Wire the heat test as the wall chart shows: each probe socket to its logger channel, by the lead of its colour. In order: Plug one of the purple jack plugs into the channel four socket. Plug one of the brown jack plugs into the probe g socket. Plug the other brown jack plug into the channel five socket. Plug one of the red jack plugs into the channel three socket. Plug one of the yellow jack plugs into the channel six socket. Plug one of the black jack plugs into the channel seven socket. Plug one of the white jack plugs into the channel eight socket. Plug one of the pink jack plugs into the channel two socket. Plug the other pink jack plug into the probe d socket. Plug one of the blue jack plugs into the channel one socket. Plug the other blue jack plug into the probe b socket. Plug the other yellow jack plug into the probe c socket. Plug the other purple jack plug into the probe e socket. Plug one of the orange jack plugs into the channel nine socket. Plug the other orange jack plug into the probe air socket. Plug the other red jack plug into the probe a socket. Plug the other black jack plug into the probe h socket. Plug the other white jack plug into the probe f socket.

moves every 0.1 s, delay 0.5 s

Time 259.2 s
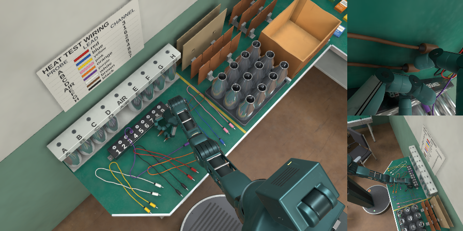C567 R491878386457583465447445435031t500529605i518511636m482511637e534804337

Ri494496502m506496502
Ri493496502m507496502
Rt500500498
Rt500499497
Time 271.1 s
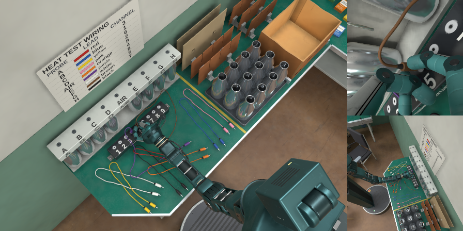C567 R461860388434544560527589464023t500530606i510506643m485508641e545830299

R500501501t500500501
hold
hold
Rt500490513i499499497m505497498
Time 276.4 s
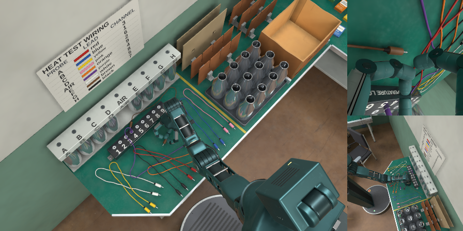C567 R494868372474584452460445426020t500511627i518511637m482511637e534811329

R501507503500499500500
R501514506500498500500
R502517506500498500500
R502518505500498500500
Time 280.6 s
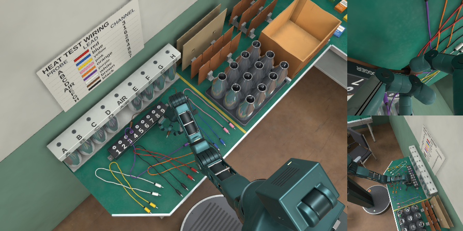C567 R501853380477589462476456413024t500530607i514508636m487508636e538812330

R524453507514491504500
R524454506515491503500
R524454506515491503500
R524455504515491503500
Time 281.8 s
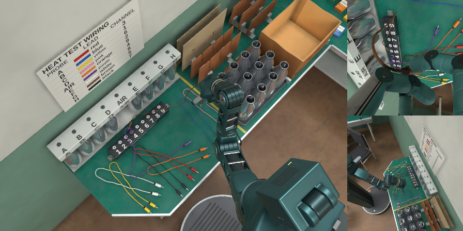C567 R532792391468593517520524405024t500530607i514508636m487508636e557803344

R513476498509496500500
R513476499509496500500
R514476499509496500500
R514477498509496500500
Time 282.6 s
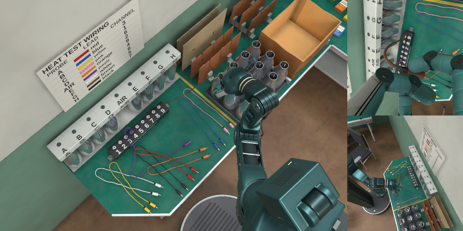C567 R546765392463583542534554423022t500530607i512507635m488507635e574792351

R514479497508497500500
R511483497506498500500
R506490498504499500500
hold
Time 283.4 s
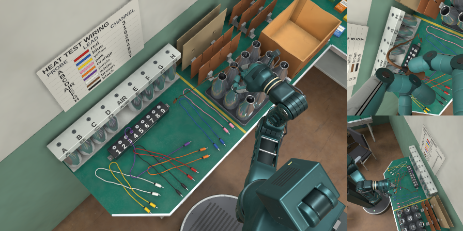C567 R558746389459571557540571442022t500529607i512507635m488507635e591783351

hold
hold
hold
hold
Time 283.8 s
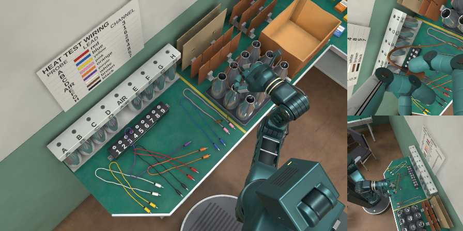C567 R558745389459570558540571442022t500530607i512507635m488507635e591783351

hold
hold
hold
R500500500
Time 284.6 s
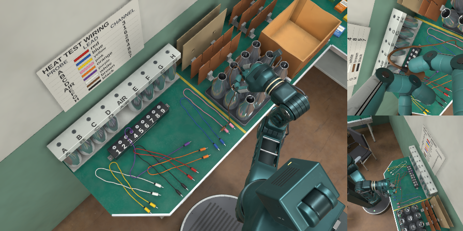C567 R558746389459570558540571442022t500530607i512507635m488507635e591783351

hold
hold
hold
hold
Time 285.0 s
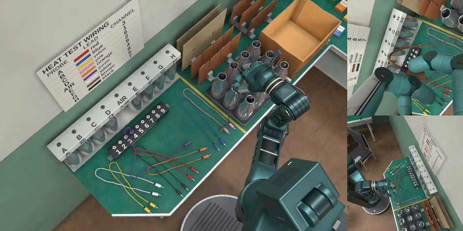C567 R558746389459570558540571442022t500530607i512507635m488507635e591783351

hold
hold
hold
hold
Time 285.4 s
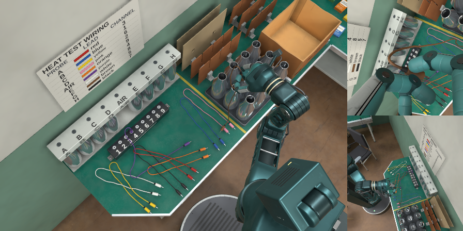C567 R558746389459570558540571442022t500529607i512507635m488507635e591783351

hold
hold
hold
hold
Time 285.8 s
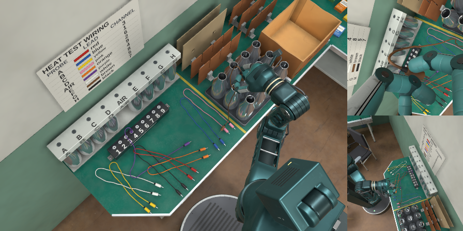C567 R558746389459570558540571442022t500530607i512507635m488507635e591783351

hold
hold
hold
hold
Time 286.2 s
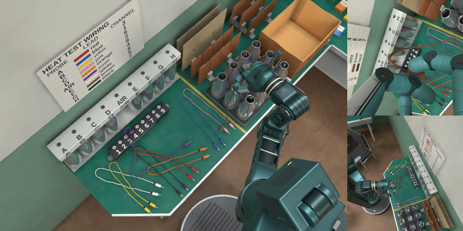C567 R558746389459570558540571442022t500529607i512507635m488507635e591783351

hold
hold
hold
hold
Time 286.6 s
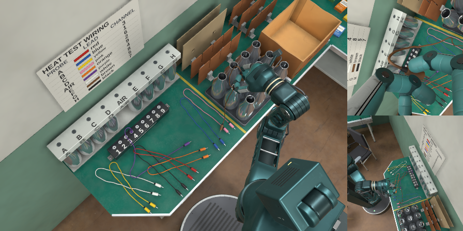C567 R558746389459570558540571442022t500530607i512507635m488507635e591783351

hold
hold
hold
hold
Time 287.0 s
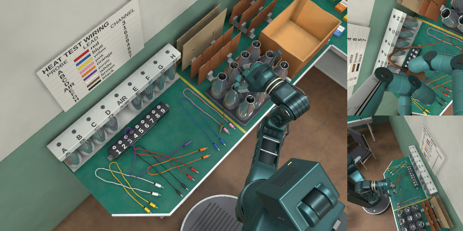C567 R558746389459570558540571442022t500530607i512507635m488507635e591783351

hold
hold
hold
R489496498503499500500
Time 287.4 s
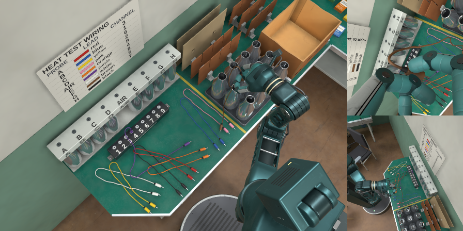C567 R558746389459570558540571442022t500529607i512507635m488507635e591783351

R478491497506498501500
R470489495509497502500
R465488494510497503500
R463491494508497505500
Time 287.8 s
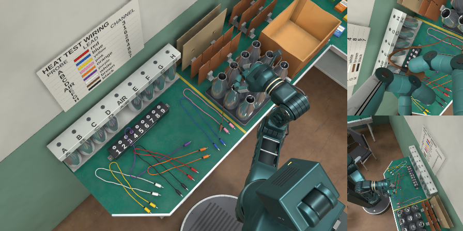C567 R558746389459570558540571442022t500530607i512507635m488507635e591783351

R463494495507497508500
R463499497505497510500
R463503499502497511500
R463508502500498512500
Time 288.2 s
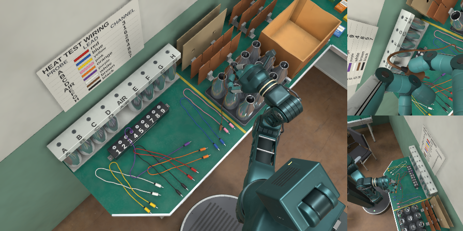C567 R548742388456563563541577451022t500529607i512507635m488507635e582784354

R464513504499498512500
R467517507497500513500
R470520510496502513500
R470526513497503513500
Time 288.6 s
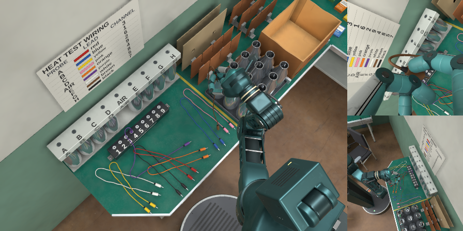C567 R529740386444550566531586460022t500530607i512507635m488507635e568791352

R471531516497505513500
R475537519497508511500
R479540522499511509500
R485542524502512506500
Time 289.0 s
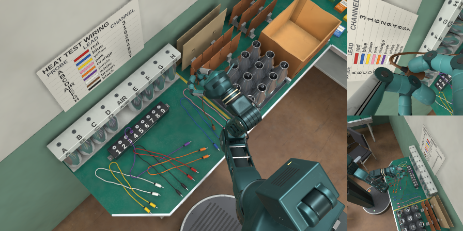C567 R516745389436542564516589457022t500530607i512507635m488507635e554804343

R489543526504512503500
R491541529506511500500
R491538531508510497500
R490533535510507495500
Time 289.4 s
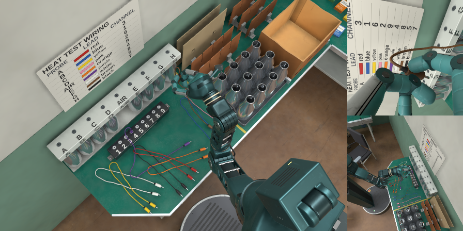C567 R504760397435534568496588452022t500529607i512507635m488507635e547819324

R488529539511504493500
R486526541510500492500
R485523540508497491500
R490515529505497493500
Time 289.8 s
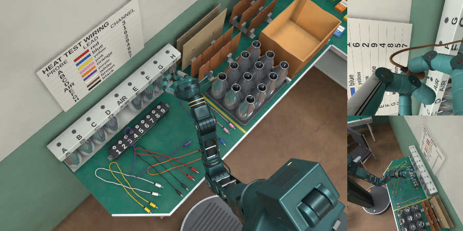C567 R499778409447528580486591460022t500530607i512507635m488507635e546825313

R494509516502497496500
R496507510500496496500
R496507509499496496500
R496507510499497496500
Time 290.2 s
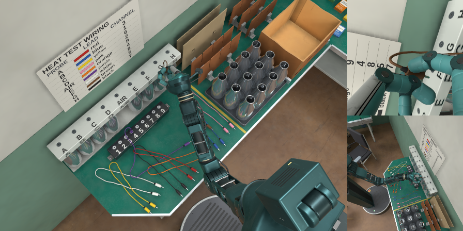C567 R493791427453521586496596474022t500529607i512507635m488507635e544822319

R496507511500497497500
R495507511500497497500
R493513514499495495500
R489519519498493493500
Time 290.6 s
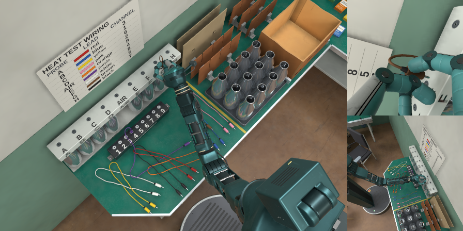C567 R490796434450522584504597477022t500530607i512507635m488507635e544819324

R488519519497494495500
R490512515498497498500
R492506512
R492504511
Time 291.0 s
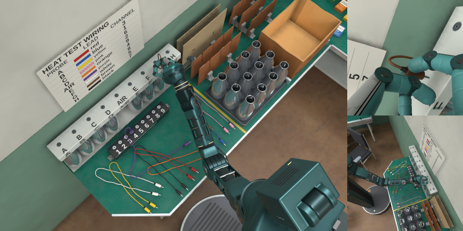C567 R488800439447525581511597477022t500530607i512507635m488507635e543815329

R493506508
R495508505
R498507503
hold
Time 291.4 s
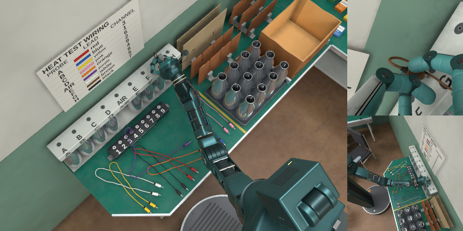C567 R483807446444531577518595475022t500529607i512507635m488507635e541808336

R500501500
hold
hold
hold
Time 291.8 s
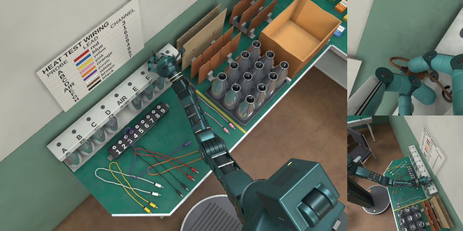C567 R481809449444531577518595475022t500530607i512507635m488507635e540804339

hold
R500503501
R500507501
R501507499
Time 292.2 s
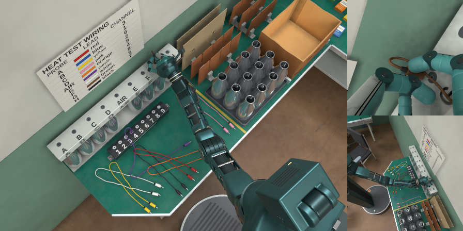C567 R481810450444531577518595475022t500529607i512507635m488507635e539804339

R502506497
R502506497
R502508498
R501510499
R501510500
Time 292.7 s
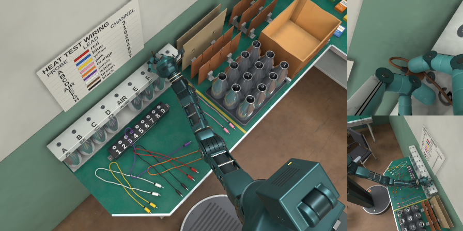C567 R480812450444531577518595475022t500530607i512507635m488507635e539803340

hold
hold
hold
R500509499
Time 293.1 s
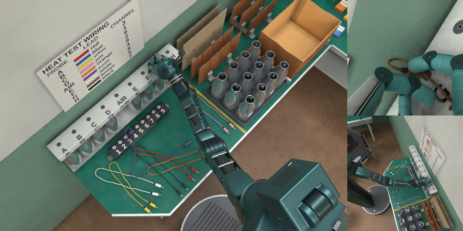C567 R481813449443530577518595476022t500529607i512507635m488507635e540804339

R500512499
R500515499499500499500
R500517499
R501517500
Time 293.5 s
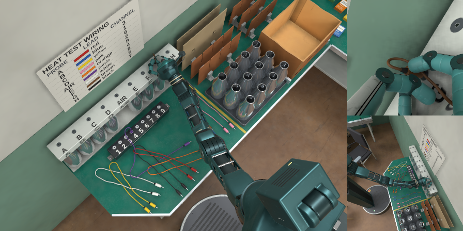C567 R481814449443530577518595476022t500530607i512507635m488507635e540804339

Rt500500498
Rt500499495
Rt500498498
R501512500t500497499
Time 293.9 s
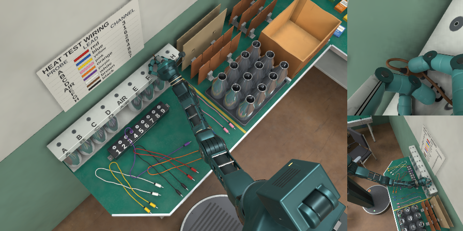C567 R481815449443529577518596477022t500529607i512507635m488507635e539803340

R501508500
hold
hold
hold
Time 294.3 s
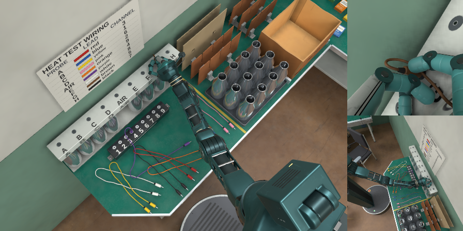C567 R481815449443529577518596477021t500528604i512507635m488507635e539803340

R500504500t500481523i499499502m501500502
R500500500t500458531i504503502m495503502
R501497498496500497500i507504502m492505502
R501495497493500495500t500472513i508504500m492505500
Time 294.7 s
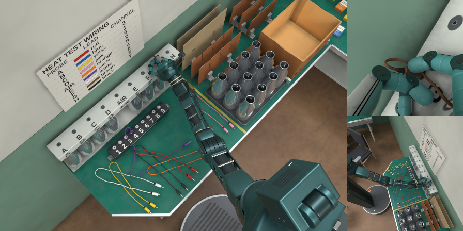C567 R481815449443530577518595476019t500525604i512507635m488507635e540804340

R501493499492500495500t500476511i504503500m496502500
R501494500493500495500t500481507i501501499m500500499
R503492500495500496500t500485505
R504489498t500490503i499499500
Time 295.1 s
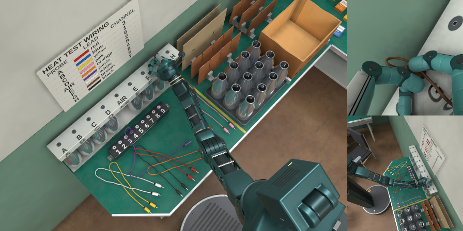C567 R481815449444532576519595474007t500502626i514508637m486508637e540805338

R503490497t500500501
R499492500t500508498
R497495504t500510497
R495498506
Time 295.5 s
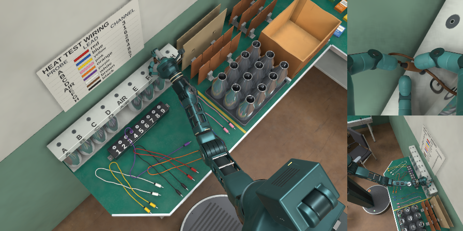C567 R482813447446544572526590465030t500474637i519511637m481511637e541806338

R496500505500501500500
hold
R500500500500500500500
hold
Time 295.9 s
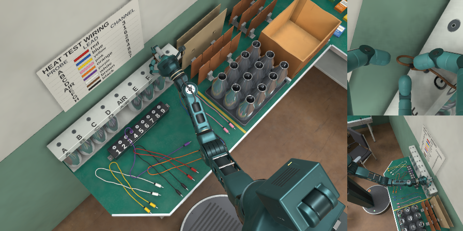C567 R483809447447545572527589464030t500474639i518511637m481511636e540805338

hold
hold
Ri498499501m502499501
hold
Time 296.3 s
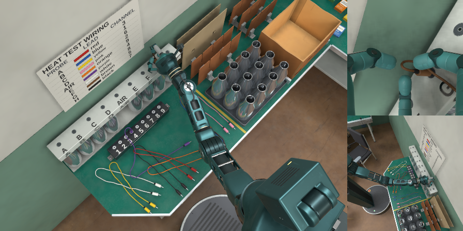C567 R481809449447545572527589463027t500478637i518511637m481511636e540804339

Ri497498500m502499501
Ri496498499m503498500
Ri496498499
Ri496498499m503498499
Ri496498499m504498499
Ri496498498
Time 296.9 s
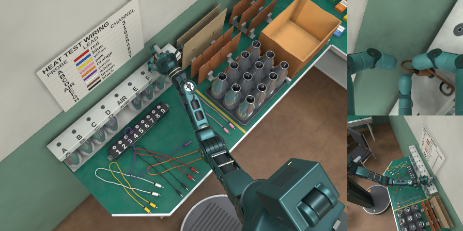C567 R482809449447545572527589464024t500479637i517510638m483510637e540804339

Ri496498498m504498499
Ri496498498m504498498
Ri497498498m504498498
Ri497498498m504498498
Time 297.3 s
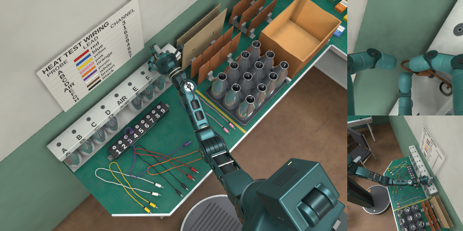C567 R482809449447545572527589464018t500479637i512507636m486508637e540804339

R500501500i497498499m503498499
R500508500i497498499m503498499
R500515501m504498498
R500519501i496498498
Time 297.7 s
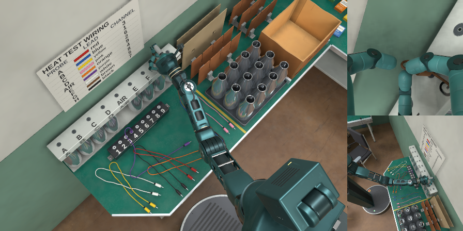C567 R482809449447545572527589464010t500479637i507504634m491505635e540804339

R501522500
R501522501
R500520502
hold
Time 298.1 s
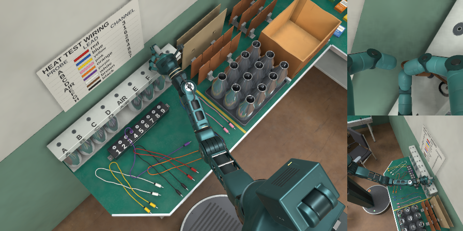C567 R481810449447544572526590464009t500479637i506504634m492505635e540803340

R501518500i498499499
R501513500
R501507501
R502506501
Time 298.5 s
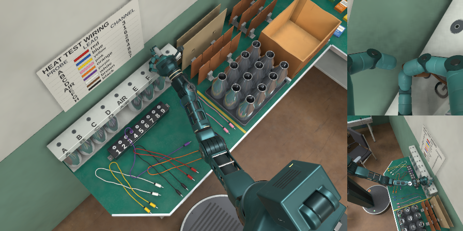C567 R481812449446543572526590465009t500479637i506503633m491505635e539803340

R502507500
hold
hold
R501504500t500503500i510506503m492504502
